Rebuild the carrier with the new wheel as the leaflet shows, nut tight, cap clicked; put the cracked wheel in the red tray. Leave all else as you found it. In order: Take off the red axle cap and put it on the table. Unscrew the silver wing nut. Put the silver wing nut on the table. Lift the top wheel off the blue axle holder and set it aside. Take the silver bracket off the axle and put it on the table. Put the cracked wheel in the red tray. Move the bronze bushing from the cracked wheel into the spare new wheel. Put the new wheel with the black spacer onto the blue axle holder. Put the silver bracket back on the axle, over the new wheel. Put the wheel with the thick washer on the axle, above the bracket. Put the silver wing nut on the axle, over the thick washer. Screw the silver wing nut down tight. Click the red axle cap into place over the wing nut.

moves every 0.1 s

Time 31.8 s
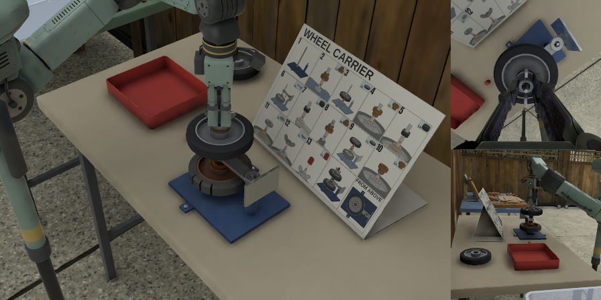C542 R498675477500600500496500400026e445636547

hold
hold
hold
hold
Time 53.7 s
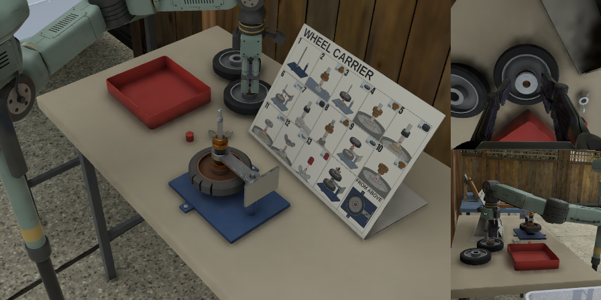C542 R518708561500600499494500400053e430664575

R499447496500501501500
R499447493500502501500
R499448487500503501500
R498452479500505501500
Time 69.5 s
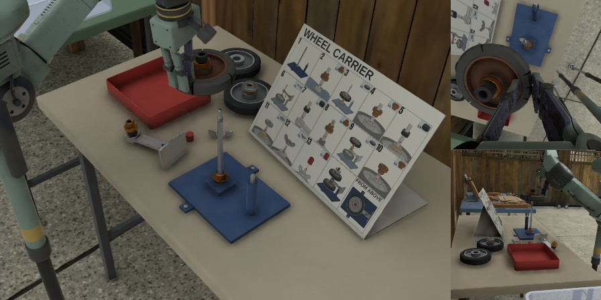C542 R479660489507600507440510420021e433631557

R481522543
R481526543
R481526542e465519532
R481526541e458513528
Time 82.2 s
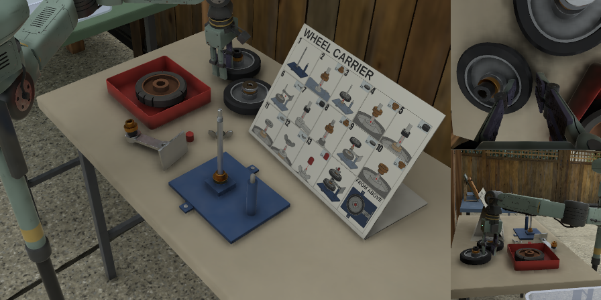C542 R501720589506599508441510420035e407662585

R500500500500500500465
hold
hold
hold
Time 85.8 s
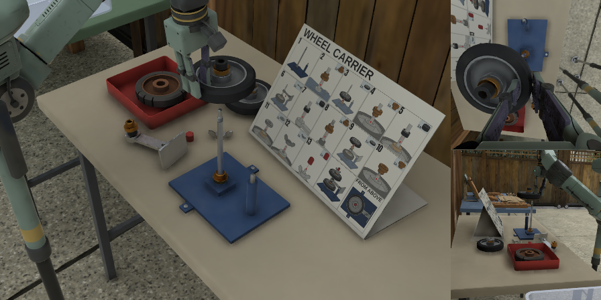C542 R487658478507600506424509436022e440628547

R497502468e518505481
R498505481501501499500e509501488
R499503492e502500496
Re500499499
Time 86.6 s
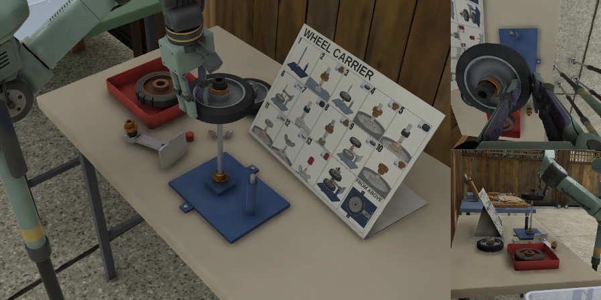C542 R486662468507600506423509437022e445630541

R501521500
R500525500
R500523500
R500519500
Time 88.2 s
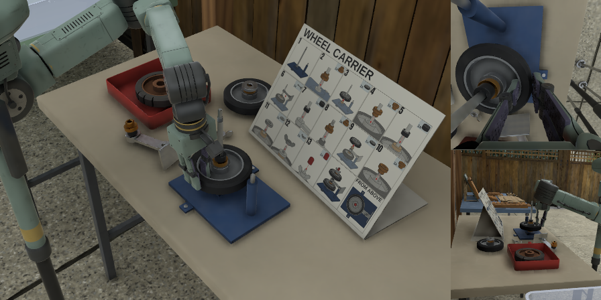C542 R487709468507600506423509437022e451649549

R500504500
hold
R500499500
hold
R500500500500500500513
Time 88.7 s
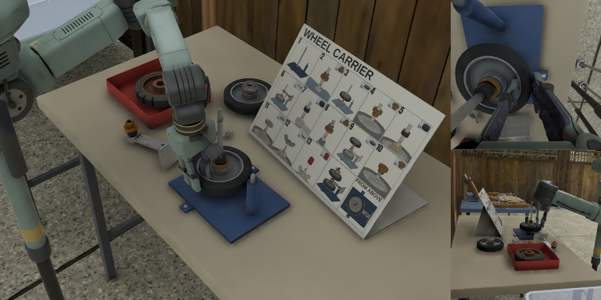C542 R486710468507600506423509437022e451650549

hold
hold
hold
R500500500
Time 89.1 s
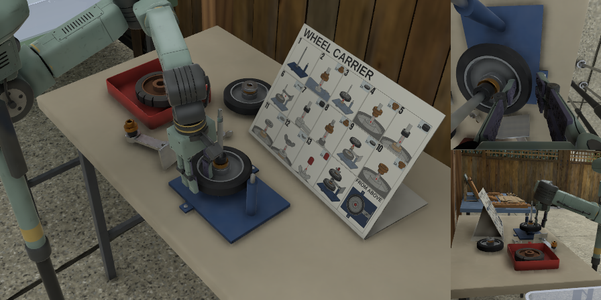C542 R487710468507600506423509437035e451650549

R500494500
R499485500
R497473502e496492501
R494466503500500500507
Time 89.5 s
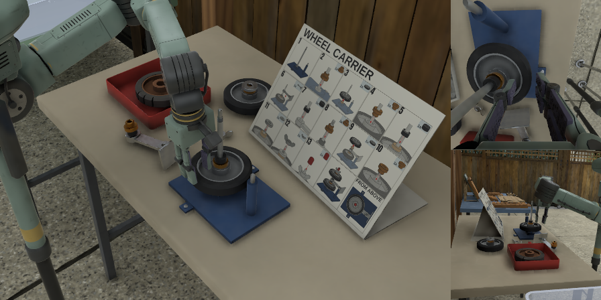C542 R486701468508600506423509437035e450648549

R487471507499499500500
R480483510499497501500
R477495514499496501500
R475502518499496501500
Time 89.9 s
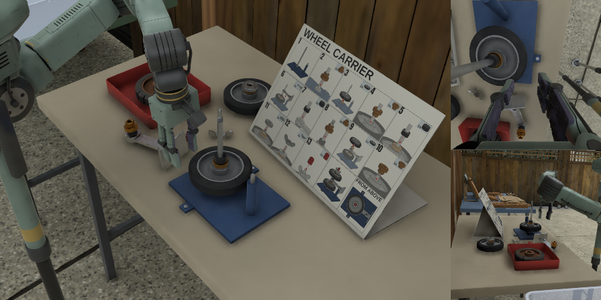C542 R477695473507600504425508434042e444644554

R470507524498495501500
R466509530498495501500
R467510535498494502500
R470512539498493502500e460518537
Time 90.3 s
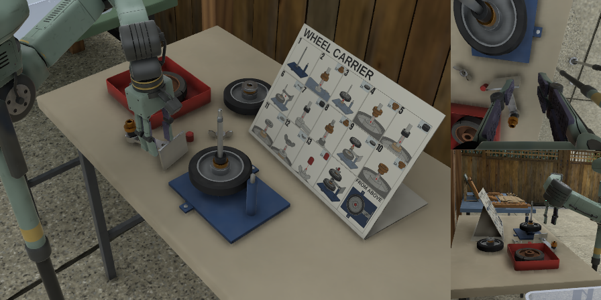C542 R463699487506600502431505428042e431647568

R476512543498494502500e456522536
R481511545498494502500e453524533
R486510544498494502500
R489510543498495501500
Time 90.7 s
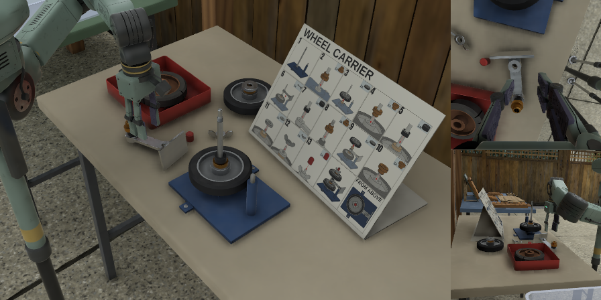C542 R455704506504600498438501422042e411658583

R494508531499497501500
R497506520500498501500
R499503510
hold
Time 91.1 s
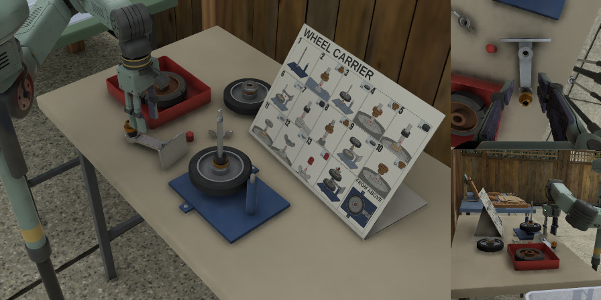C542 R454706514503600497440500420042e400663587

hold
hold
R501506499
R502513499
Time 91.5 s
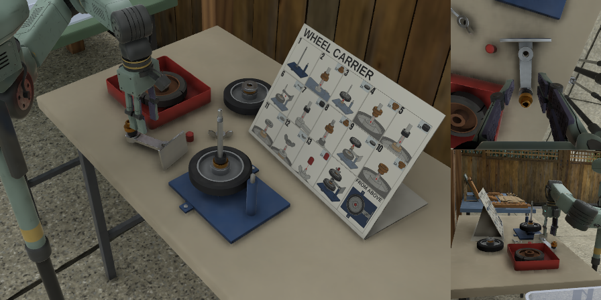C542 R454708514503600498440500420042e401663587

R503519498
R503522498
R503523497
R503524498
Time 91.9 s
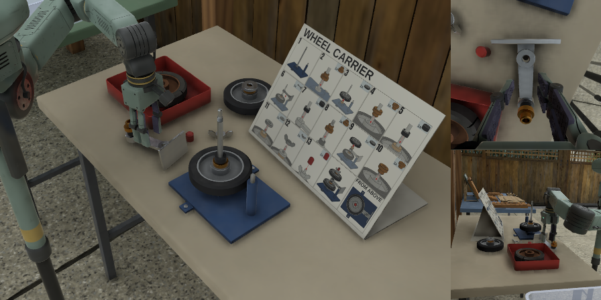C542 R456717513503600498440500420042e402667587

R503520498
R502514499500500499500
R501507499
R500502500
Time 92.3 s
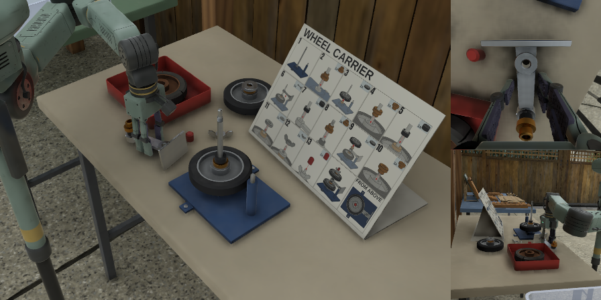C542 R456723512504600498440500420042e403670588

hold
R500500500500500500460
R500500500500500500460
R500500500500500500460
R500500500500500500462
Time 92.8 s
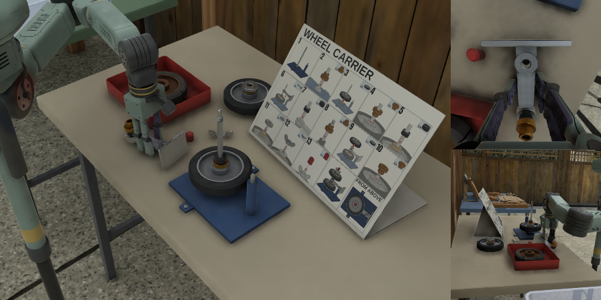C542 R456723512504600498440500420031e403670588

hold
hold
hold
hold
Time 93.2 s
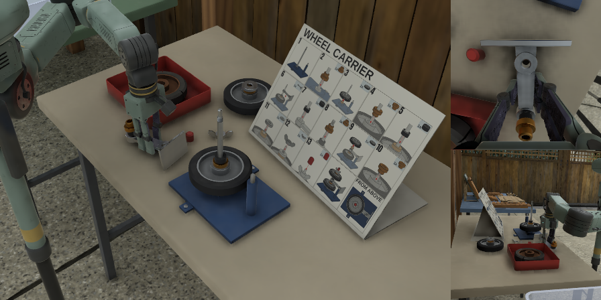C542 R456723512504600498440500420027e403670588

hold
hold
R500492500
R501482499
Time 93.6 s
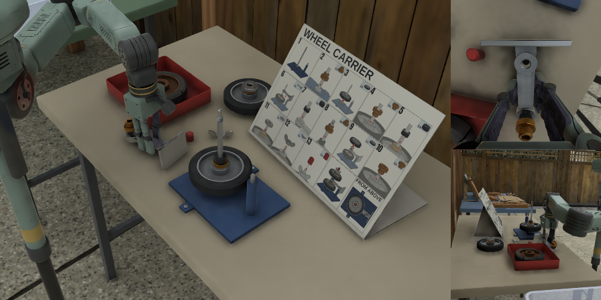C542 R456722512504600498440500420027e403669588

R504467496
R508453492500501500500e516479492
R513448488501502501500e524473488
R516451486501502501500
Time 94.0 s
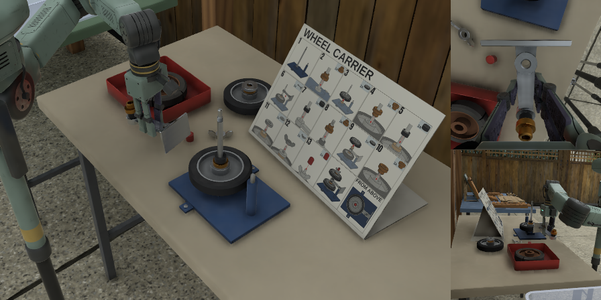C542 R460705509503600498439500421027e409660584

R518450484501502501500
R518451484500502501500
R518450484500503500500
R517451484501503500500
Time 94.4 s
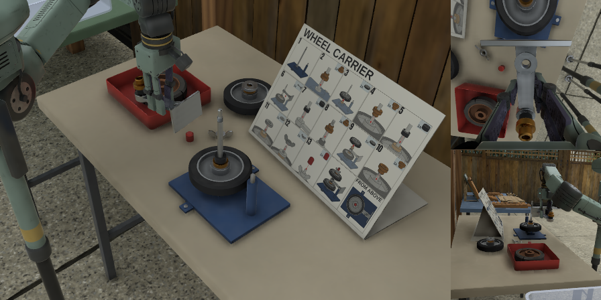C542 R468683502501600499436500423027e420647575

R517451484501502500500
R519451482501502501500
R523459478501503501500e526479469
R529468473501504501500
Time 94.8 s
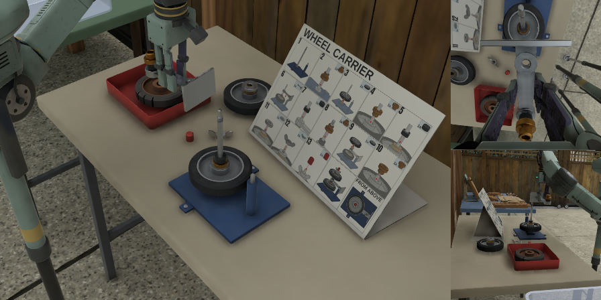C542 R476663494499600501433500426027e430635563

R534482469502505501500
R538493466502506501500
R539502465502506501500
R539506466502505501500
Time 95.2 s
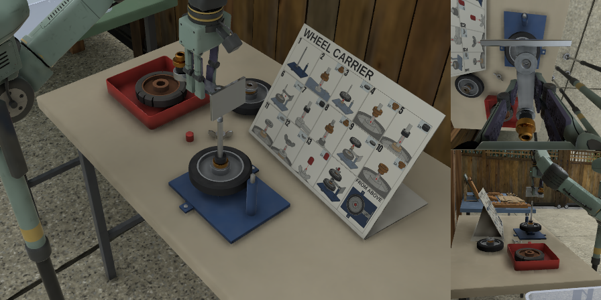C542 R492660479495600505427499432027e444631543

R537509466502505501500
R534512468501505500500
R525511478501503499500
R515508488501502499500
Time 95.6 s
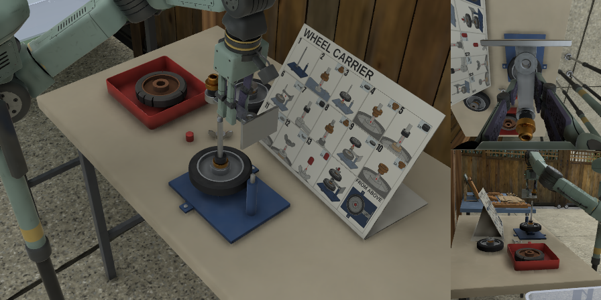C542 R506664466493599508422499437027e455634526

R507504495
hold
R500499500
hold
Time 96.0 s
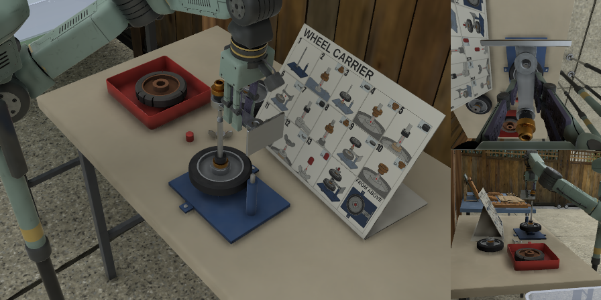C542 R508666465494599508422500438027e456635524

hold
hold
R499503500498500499500
R499508500497500499500
R499513501
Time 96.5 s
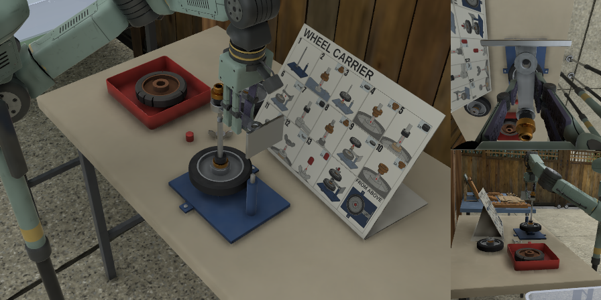C542 R508668465495600506422500438027e456636526

R499515501
R500513499
R500509500
R500507500
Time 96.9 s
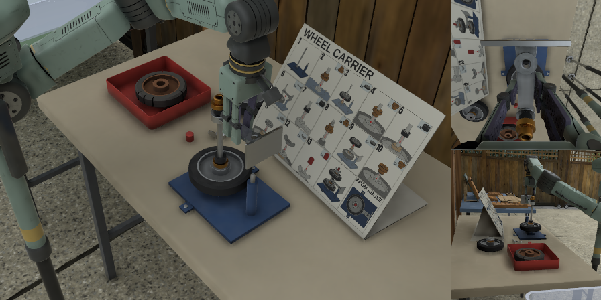C542 R508675465494600506422499438027e457639528

R500506500
hold
hold
R499497500
